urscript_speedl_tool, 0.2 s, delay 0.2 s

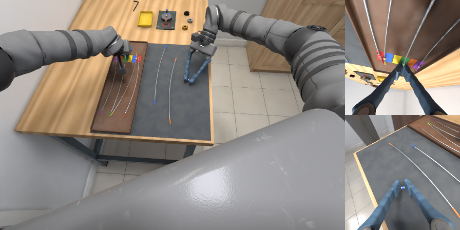R 73 587 484, -37 73 -58, -84 0 54, 9. L -224 581 637, -5 77 64, -100 0 -7, 0. Camera 605, 0 89 47, 100 0 0

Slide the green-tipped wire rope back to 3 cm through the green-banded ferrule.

speedl(in_tool([0.000, 0.000, 0.000, 0.00, 0.00, 0.00]), a=5) # right
rq_move(242) # right
speedl(in_tool([0.001, -0.002, 0.001, 0.00, 0.00, 0.00]), a=5) # left
rq_move(255) # left
